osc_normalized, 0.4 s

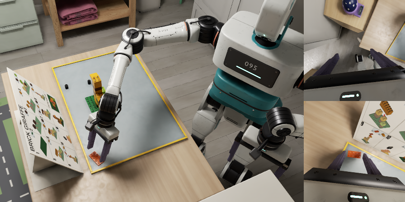R 638 -345 57, 30 -5 -95, -19 -98 -1, 70. L 475 180 285, 0 0 -100, 0 -100 0, 128. Base. Camera 1082 162 1193, -54 -33 -77, -58 81 6

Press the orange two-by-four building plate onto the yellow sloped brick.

[-0.004, -0.009, -0.158, 0.000, 0.000, 0.000, -0.09, 0.000, 0.000, 0.000, 0.000, 0.000, 0.000, -1.00, 0.000, 0.000, 0.000]
